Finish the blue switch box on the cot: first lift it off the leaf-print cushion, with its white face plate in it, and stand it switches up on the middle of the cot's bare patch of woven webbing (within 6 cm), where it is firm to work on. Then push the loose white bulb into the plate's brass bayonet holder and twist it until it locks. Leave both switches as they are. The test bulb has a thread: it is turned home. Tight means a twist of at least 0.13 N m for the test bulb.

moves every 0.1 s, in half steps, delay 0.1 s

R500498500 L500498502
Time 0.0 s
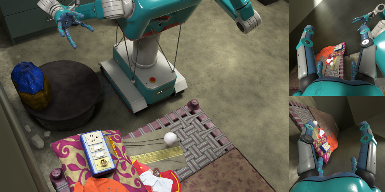C552 R449694477569506428433470432126t500427623i572500623m500572623r428500623e424742565 L557658517425506434435477572126t500573623i573500623m500427623r427500623e642707533

Ri502500499r498500499
Ri509500496r491500496
Ri512500494r488500494
Ri520500488r480500488
hold
Ri512500491r488500491
Ri506500495r494500495
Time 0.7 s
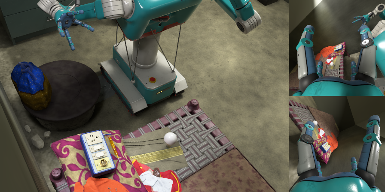C552 R449694477569507428433470432126t500427623i590500613m500572623r410500613e424742565 L557658517425506434435477572126t500573623i573500623m500427623r427500623e642707533

hold
Rt500501500m500499500
R502502490496494506500t500503501i501500499m500495502r499500499
R508510474492484518500t500512504i498500501m500483505r502500501
R510514462490478526500t500505501i499500500m500493502r501500500
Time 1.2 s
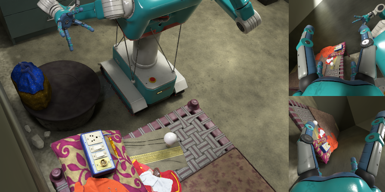C552 R449695477570507429434468432126t500428623i596500609m500571624r404500609e424742564 L557658517425506434435477572126t500573623i573500623m500427623r427500623e642707533

R510514458490476528500t500511502i497500502m500484503r503500502
R512514460490476526500t500495498i502500498m500507497r498500498
R512514460490478526500t500502500i500500501m500496500r500500501
R512514460488478526500t500492497i502500499m500512496r498500499
R512514460488476528500i501500499r499500499
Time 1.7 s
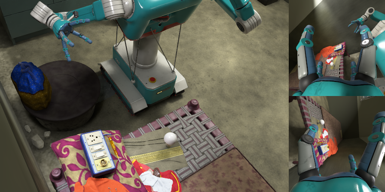C552 R453699466581519445461447424114t500435625i595500609m500562626r405500609e415740547 L557658517425506434435476572126t500573623i573500623m500427623r427500623e642707533

R512514460490476528500
R512514460490478526500
R512514460490478526500
R512514460488478528500i502500498r498500498
R514512460488478528500i502500498r498500498
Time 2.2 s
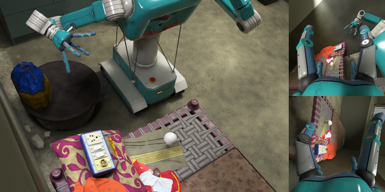C552 R456704455585536460493433426126t500430623i593500612m500570623r407500612e409734530 L557658517425506434435477572126t500573623i573500623m500427623r427500623e642707533

R514512460490476526500i502500498r498500498
R512514460490476526500i504500496r498500498
R512514462488478526500r498500498
R514514462488478528500r498500498
R514512460490478528500
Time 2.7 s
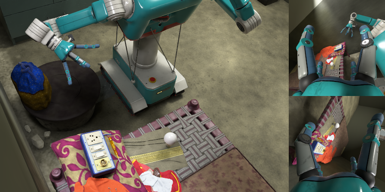C552 R460709444581553474527428436126t500430623i592500612m500570623r409500613e408726514 L557658517425506434435476572126t500573623i573500623m500427623r427500623e642707533

R512512460490478526500r496500497
R512514460488478526500
R512514462488478526500r496500497
R514512462488476526500r497500497
R514512462490476528500r497500497
